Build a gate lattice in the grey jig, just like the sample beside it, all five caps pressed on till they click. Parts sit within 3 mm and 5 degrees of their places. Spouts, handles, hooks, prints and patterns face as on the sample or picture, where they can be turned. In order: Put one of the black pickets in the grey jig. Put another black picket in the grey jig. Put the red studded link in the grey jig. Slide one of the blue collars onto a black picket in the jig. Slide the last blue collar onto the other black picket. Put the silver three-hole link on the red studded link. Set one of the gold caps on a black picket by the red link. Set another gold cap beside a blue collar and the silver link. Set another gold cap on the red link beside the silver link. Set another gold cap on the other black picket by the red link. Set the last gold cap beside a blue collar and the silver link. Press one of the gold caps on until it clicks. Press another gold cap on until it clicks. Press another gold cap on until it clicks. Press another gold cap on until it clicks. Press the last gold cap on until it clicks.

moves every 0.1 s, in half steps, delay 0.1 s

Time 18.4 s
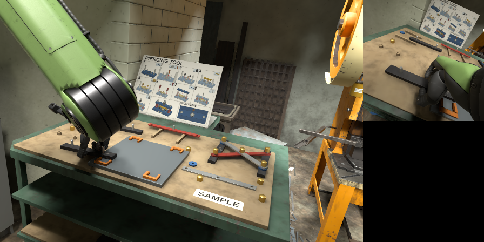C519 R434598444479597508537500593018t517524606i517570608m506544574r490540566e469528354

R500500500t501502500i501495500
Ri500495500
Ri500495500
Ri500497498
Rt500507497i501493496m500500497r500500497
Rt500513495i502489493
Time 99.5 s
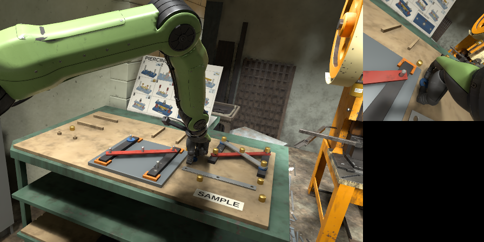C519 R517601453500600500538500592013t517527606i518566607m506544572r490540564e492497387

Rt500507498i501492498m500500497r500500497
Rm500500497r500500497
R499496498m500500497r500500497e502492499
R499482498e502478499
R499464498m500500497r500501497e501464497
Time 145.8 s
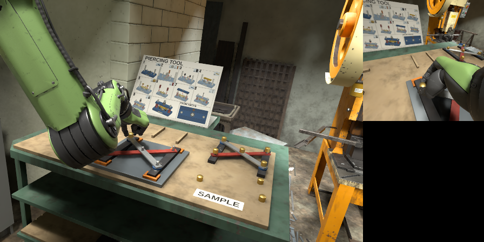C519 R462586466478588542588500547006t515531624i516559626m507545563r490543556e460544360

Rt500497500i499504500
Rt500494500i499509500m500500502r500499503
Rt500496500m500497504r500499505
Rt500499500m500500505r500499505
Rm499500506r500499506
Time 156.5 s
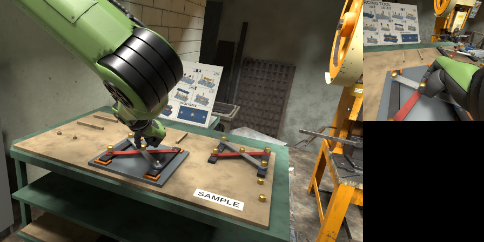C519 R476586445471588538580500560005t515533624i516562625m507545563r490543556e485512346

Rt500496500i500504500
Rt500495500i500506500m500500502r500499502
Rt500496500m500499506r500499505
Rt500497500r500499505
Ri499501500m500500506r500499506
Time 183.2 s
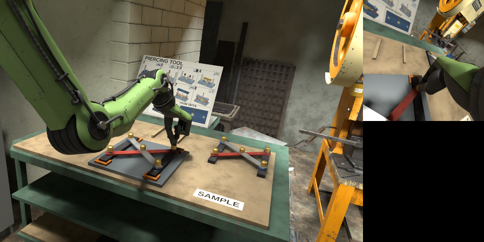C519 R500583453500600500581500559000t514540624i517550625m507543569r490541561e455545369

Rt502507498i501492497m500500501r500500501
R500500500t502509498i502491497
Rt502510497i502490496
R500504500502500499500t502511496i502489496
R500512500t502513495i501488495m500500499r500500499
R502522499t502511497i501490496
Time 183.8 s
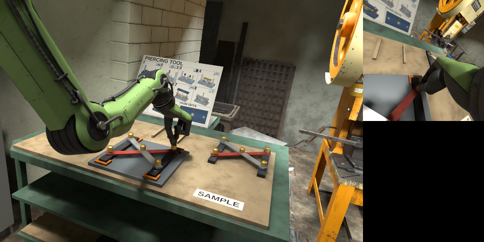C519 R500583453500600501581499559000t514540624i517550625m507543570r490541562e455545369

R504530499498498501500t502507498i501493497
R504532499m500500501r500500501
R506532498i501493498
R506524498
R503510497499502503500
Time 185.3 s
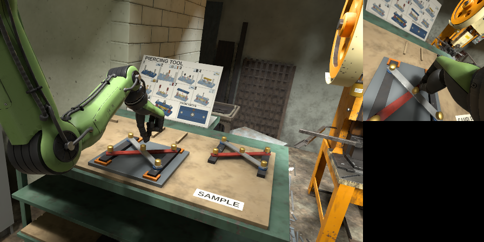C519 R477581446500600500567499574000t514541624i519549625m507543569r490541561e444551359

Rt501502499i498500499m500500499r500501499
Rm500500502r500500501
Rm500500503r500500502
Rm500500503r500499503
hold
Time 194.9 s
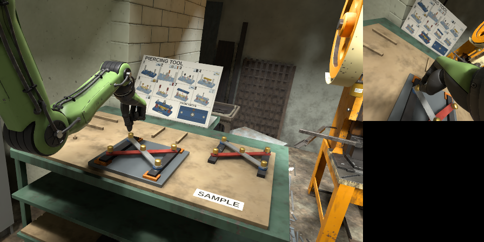C519 R461581467500600500543500590000t513539624i518549625m507543572r490541564e431551377

R499516503500498500500m500500499
R499520503i500502500
R499520503
R499522503t502507498i501496498
R499528503t503509497i501494497
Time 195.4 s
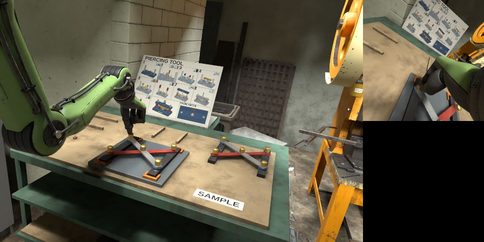C519 R461584467500600501542499591000t512538624i518548625m507543571r490541563e431551376

R499528503498498501500t504510497
R500524500i500495498
R501512497t504512498i500495498
R502498495498502501500
R500484496t504511498
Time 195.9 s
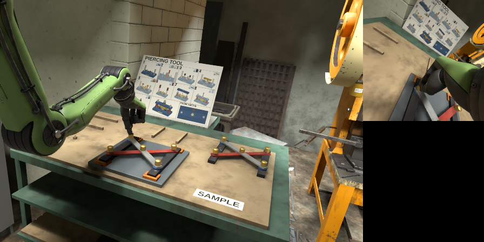C519 R461584468500600501542499591000t511539624i519546624m507543571r490541563e431551377

R499476498t503504499i498504501m500500501
R499480498t504503500m500500502r500500502
hold
Rm500500502
Ri499502501r500500501
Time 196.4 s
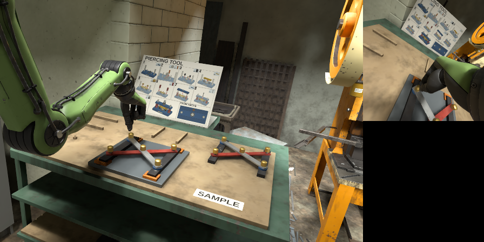C519 R461580467500600501542499591000t512539625i517548625m507543573r490541565e431551377

Rt503504499
hold
Rt504507498i501496499m500500499r500500499
Ri501495498m500500498r500500498
Rm500500497r500500497
Rt503506498m500500497
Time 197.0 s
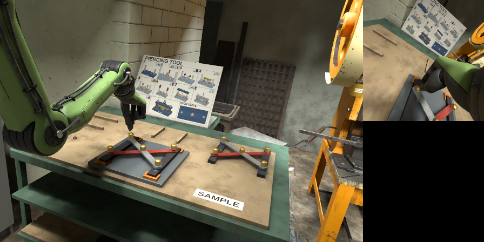C519 R462580467500600500542499591000t512541625i517551625m507543573r490541564e431551377

R500502500i501496499m500500497r500500498
R500510500t503505498i501496499
R501520502
R501524502r500501499
R499522503
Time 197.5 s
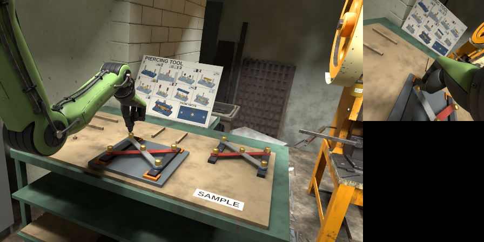C519 R462582467500600500542499591000t512541624i518551626m507543569r490541561e431551376

R497526503t503509497i501491496
R497534503498498501500m500500501r500499501
R499536503i501492497
R501536502
R501534504t505511498m500500501r500500501
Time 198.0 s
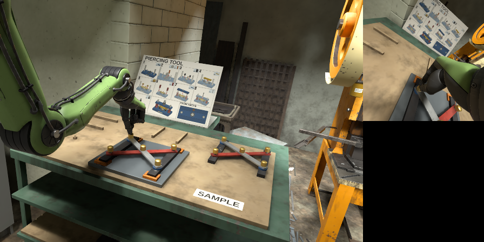C519 R461584468501600502541498591000t511539624i518549625m507543570r490541562e431551377

R500534506i501491497
R499534503
R497536499
R501536497
R505536496
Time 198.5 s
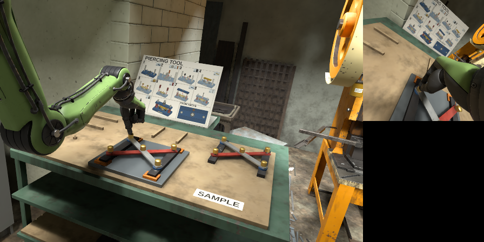C519 R461584468501600501541499591000t509540625i518546624m507543570r490541562e431551377

R506536498498502501500
R507536501
R504536505
R501534504496498501500t505511497i501495498
R500520500496500501500
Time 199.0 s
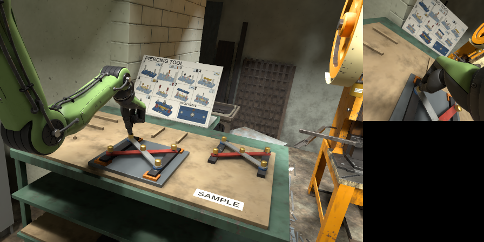C519 R461584468501600501542499591000t510539625i518545624m507543570r490541562e431551377

R502504495t505511497i501496498
R504488494500502500500t505510497i501496498
R500476496t504506498i501499499m500500499
R499478496t503501499i499507502m500500501r500500501
Rm500500502r500500502
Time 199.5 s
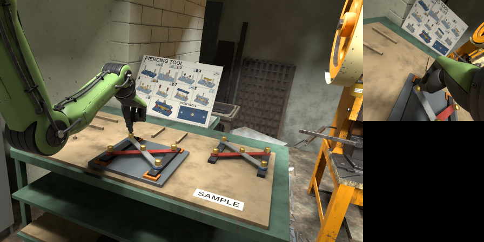C519 R462581467500600500543500590000t511540625i520545624m507543570r490541562e431551377

Rm500500503r500500502
Rt503503500i500504501r500500502
Rt503504499i500503500
Rt503503499
Rt503502500i500504501
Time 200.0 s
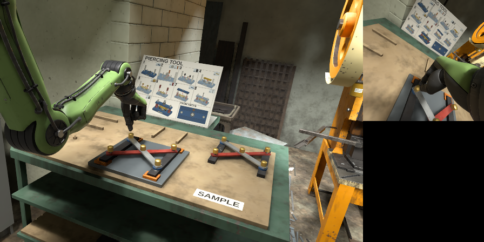C519 R462580467500600500543500590000t511539624i519548625m507543573r490541565e432551377

Rt503503499
hold
Rt502502500
Rt502503499i500503500
hold
Rt502502499i500504500
Rt502503499i500503500
Rm500500499r500500499
Rt502504499i500502500
Rr500500499
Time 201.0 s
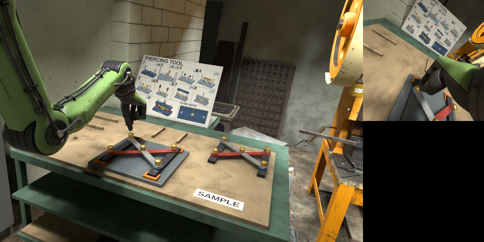C519 R462580467500600500543500590000t511539624i519548625m507543572r490541565e432551377

Rm500500499r500500499
Ri500503500
hold
R500488500t502500500i500506501
R500470500t502489501i499517503m500500501r500500501
R501446502t502478500i500528502m500500502r500500502
R498426501500502500500t502477500i498528501m500500503
R495414493502502499500t501486499i498519498
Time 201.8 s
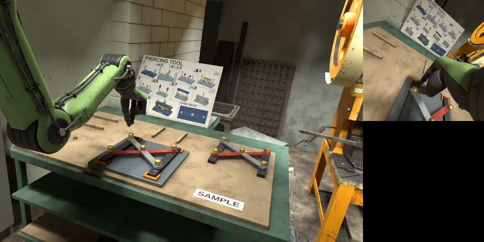C519 R462574467500600500543500590008t513529625i518562628m507543572r490541565e432551379

R493406481i498507498
R484430459501500497500i499501499
R475468437t501500500i499499499
R472496434503498497500i499499500
R477502447507498495500
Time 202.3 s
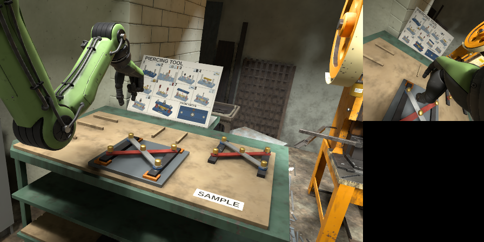C519 R458555459502600502543498590031t514515624i516579626m507543575r490541566e433551378

R486500469t500501501
R494500490t500501501i499499500
R498502501500500500500
hold
hold
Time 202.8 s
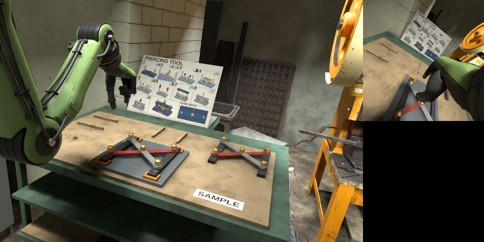C519 R455555451504600505542494590029t515516625i515577626m507543575r490541566e431553370

hold
R500500500
hold
hold
hold
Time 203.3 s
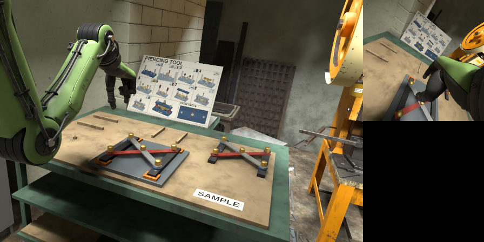C519 R455555451504600506542493590029t515516625i515577626m507543575r490541566e431553370

hold
hold
hold
hold
hold
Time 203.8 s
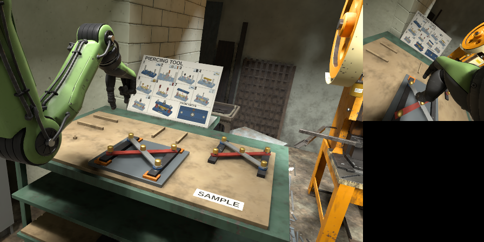C519 R455555451504600506542494590029t515516625i515577626m507543575r490541566e431553370

hold
hold
hold
hold
hold
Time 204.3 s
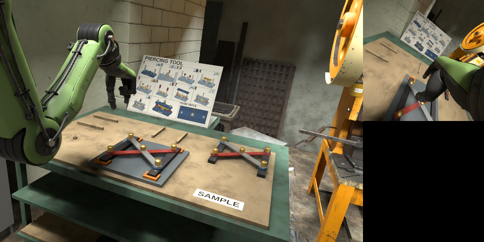C519 R455555451504600506542494590029t515516625i515577626m507543575r490541566e431553370

done
